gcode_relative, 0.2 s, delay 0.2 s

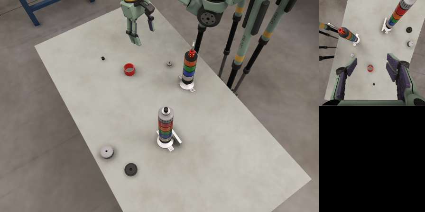R 610 48 408, -6 23 -97, 96 27 0, 78. Base. Camera 912 647 1117, -23 -39 -89, -84 54 -1

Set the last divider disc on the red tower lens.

M100 (base) 5.2 34.6 0.1
